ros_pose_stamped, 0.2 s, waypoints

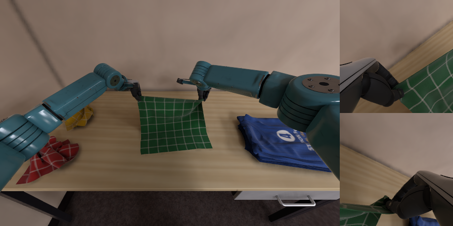R 708 -165 979, 11 -7 -99, 84 -53 13, 0, tips 22 44 123, 16 56 125, 5 48 122. L 710 154 979, 10 -18 -98, -99 8 -12, 0, tips 15 -45 122, 17 -54 125, 4 -49 123. Base. Head 0 40. Camera 165 0 1342, 77 0 -64, 0 -100 0
right_pose: {position: {x: 0.7085, y: -0.1654, z: 0.9791}, orientation: {x: 0.875, y: 0.481, z: 0.034, w: 0.056}}
right_gripper: {position: 0.0000}
right_thumb: {thumb_x: 0.0225, thumb_y: 0.0436, thumb_z: 0.1227}
right_index: {index_x: 0.0161, index_y: 0.0560, index_z: 0.1252}
right_middle: {middle_x: 0.0046, middle_y: 0.0477, middle_z: 0.1218}
left_pose: {position: {x: 0.7098, y: 0.1537, z: 0.9791}, orientation: {x: 0.672, y: -0.733, z: 0.104, w: 0.024}}
left_gripper: {position: 0.0000}
left_thumb: {thumb_x: 0.0153, thumb_y: -0.0446, thumb_z: 0.1224}
left_index: {index_x: 0.0171, index_y: -0.0542, index_z: 0.1250}
left_middle: {middle_x: 0.0040, middle_y: -0.0493, middle_z: 0.1233}
base: {forward: 0.0000, left: 0.0000, turn_left: 0.000}
head: {pan: -0.001, tilt: 0.698}

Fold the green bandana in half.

right_pose: {position: {x: 0.7260, y: -0.1686, z: 0.9636}, orientation: {x: 0.874, y: 0.481, z: 0.034, w: 0.061}}
right_gripper: {position: 0.0001}
right_thumb: {thumb_x: 0.0188, thumb_y: 0.0644, thumb_z: 0.1125}
right_index: {index_x: 0.0194, index_y: 0.0373, index_z: 0.1171}
right_middle: {middle_x: 0.0042, middle_y: 0.0472, middle_z: 0.1215}
left_pose: {position: {x: 0.7267, y: 0.1563, z: 0.9635}, orientation: {x: 0.675, y: -0.730, z: 0.106, w: 0.020}}
left_thumb: {thumb_x: 0.0187, thumb_y: -0.0657, thumb_z: 0.1124}
left_index: {index_x: 0.0201, index_y: -0.0360, index_z: 0.1169}
left_middle: {middle_x: 0.0047, middle_y: -0.0450, middle_z: 0.1208}
